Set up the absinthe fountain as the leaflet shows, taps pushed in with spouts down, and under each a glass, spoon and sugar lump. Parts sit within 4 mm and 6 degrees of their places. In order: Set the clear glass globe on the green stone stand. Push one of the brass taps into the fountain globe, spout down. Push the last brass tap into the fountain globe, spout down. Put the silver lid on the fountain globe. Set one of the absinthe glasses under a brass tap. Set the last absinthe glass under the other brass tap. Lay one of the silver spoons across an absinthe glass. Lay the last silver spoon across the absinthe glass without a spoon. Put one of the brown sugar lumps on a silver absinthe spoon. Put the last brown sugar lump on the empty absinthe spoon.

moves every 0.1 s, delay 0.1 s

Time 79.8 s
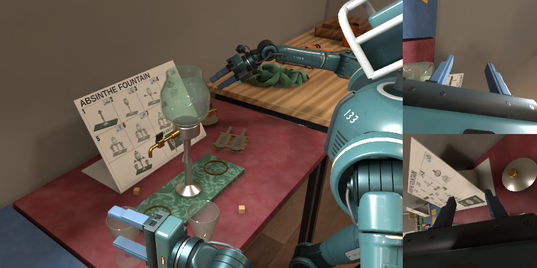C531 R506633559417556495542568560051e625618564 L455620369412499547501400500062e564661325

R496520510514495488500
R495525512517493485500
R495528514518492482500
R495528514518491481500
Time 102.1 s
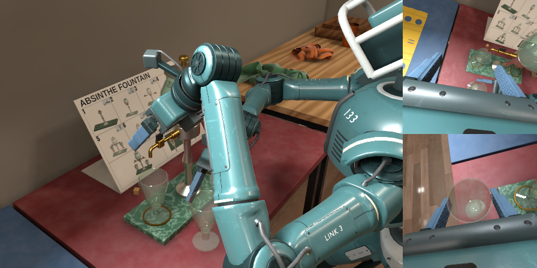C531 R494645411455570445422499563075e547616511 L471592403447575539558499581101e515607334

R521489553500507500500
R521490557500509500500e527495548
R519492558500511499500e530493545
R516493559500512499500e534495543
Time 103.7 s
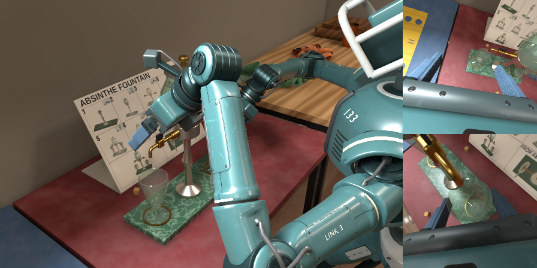C531 R504642488435571473462500592075e589616558 L471592403447575539558499581101e515607334

R499500499500500500500e498497499
R500499500e500498500
hold
hold
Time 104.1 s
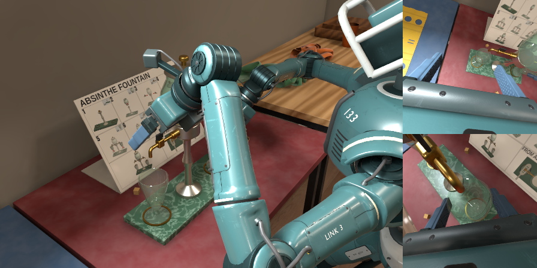C531 R503643487435571473462500592075e588615557 L471592403447575539558499581101e515607334

R500501500501500500500
R499502500
R499503499501500500500
R499504500
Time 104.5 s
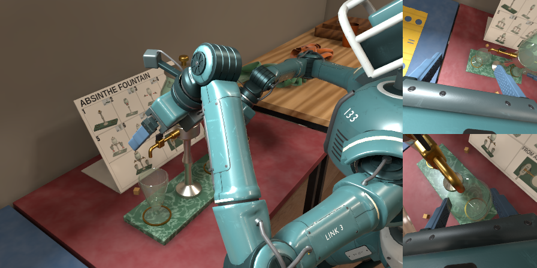C531 R503643487435571474462499592075e588615557 L471592403447575539558499581101e515607334

R500505500501500501500
R500506500
R500505500
R500504500
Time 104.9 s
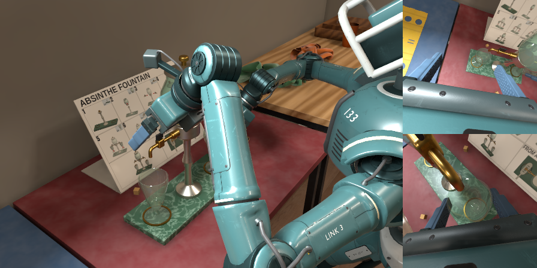C531 R502646487434571474462498592075e587617557 L471592403447575539558499581101e515607334

hold
R501502500500500499527
hold
hold
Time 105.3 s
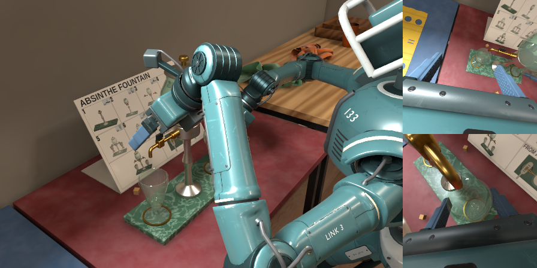C531 R502646487434571474462498592076e588617557 L471592403447575539558499581101e515607334

hold
hold
hold
hold
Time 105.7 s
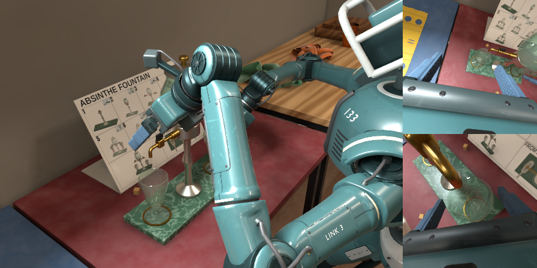C531 R502647487435571474462498592102e587617557 L471592403447575539558499581101e515607334

hold
R503496501
R506492503
R512486505
R516482507
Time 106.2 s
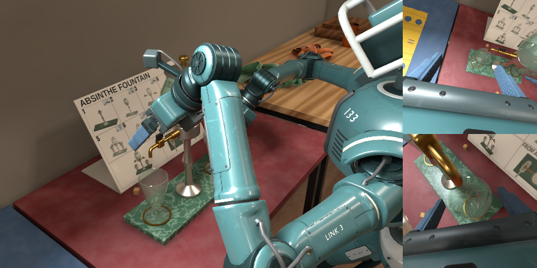C531 R504644488435571474462498592102e589616558 L471592403447575539558499581101e515607334

R519481510501499500500
R520483515503498498460
R520494524506494495460
R519506533509489493460
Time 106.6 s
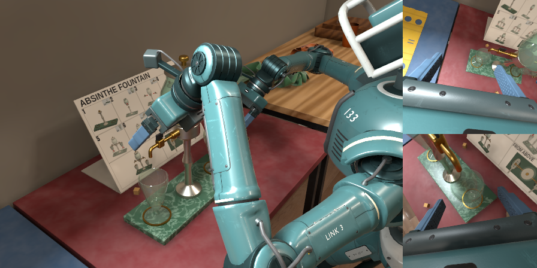C531 R513637494437573475459496591097e596612561 L471592403447575539558499581101e515607334

R518518542512485491460
R517526549514482489460
R517530551514480487460
R518529552513480487467
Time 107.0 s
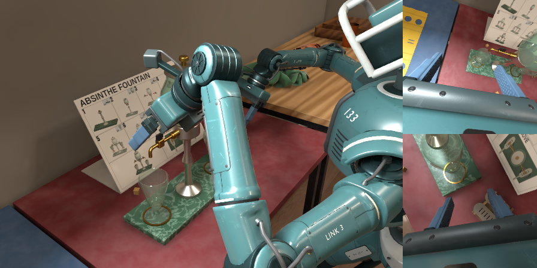C531 R521645513454586476438488577061e608611564 L471592403447575539558499581101e515607334

R518528551512479487500
R518528551510478487500
R517526548509479488500
R515523544507481489500e497499500
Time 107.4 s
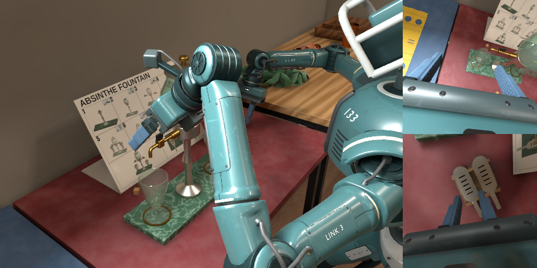C531 R529658535479596480415492552032e613612564 L471592403447575539558499581101e515607334

R511517532505486491500
R506510521504491495500 L500500500
R503505510502495498500
hold
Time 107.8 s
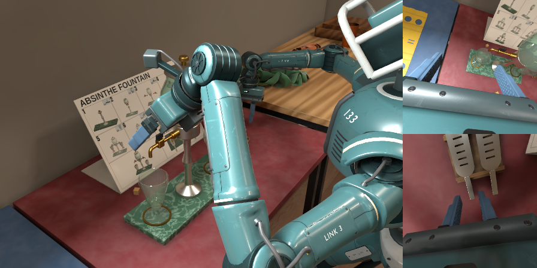C531 R534664548493598483406499535032e612612564 L471592403447575539558499581101e514607334

hold
hold
hold
R499505499
R499511499
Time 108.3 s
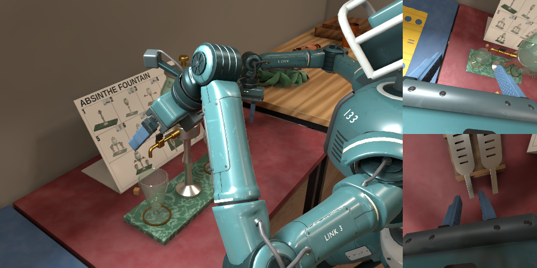C531 R534664548494598483406500534032e612613564 L471592403447575539558499581101e514607334

R499517498501501499500
R499521497
R499522497
R499518498
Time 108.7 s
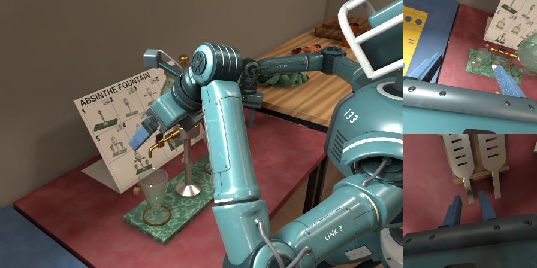C531 R533671547494599484406500535032e610615564 L471592403447575539558499581101e514607334

R499512498
R499506499
R500502500
R500501500
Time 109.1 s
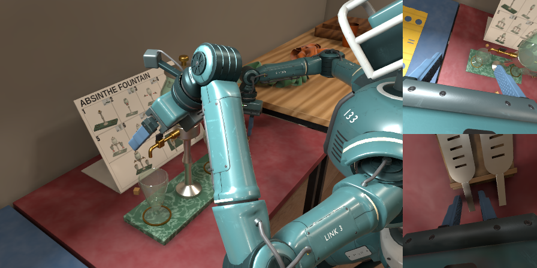C531 R533677546494599484406500535032e610617564 L471592403447575539558499581101e514607334

R500500500500500500468
R500500500
hold
hold
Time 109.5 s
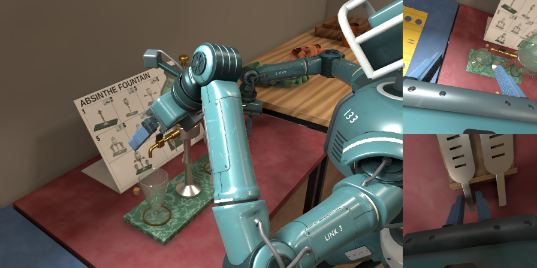C531 R533677546494599485406500535018e610617564 L471592403447575539558499581101e514607334

hold
hold
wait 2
R500497500
R501492499
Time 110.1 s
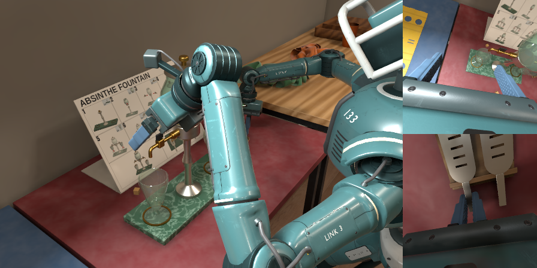C531 R533677546494599485406500535010e610617564 L471592403447575539558499581101e514607334

R503484494500504500500
R506477488500509500500
R512470477499516500500
R517466467499523500500
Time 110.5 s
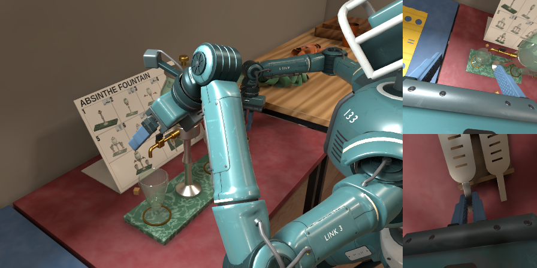C531 R535669542493599485410500544010e612615564 L471592403447575539558499581101e514607334

R519464461500528500500
R519464458500530500500
R517466456499531500500
R514468455499531500500e485486498
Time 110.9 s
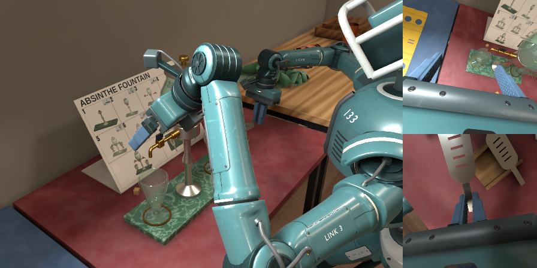C531 R543653525486599490436499577010e616610565 L471592403447575539558499581101e514607334

R510472456499531499500e475483497
R506474455499531499500
R501478455499531500500
R497481455499531500500
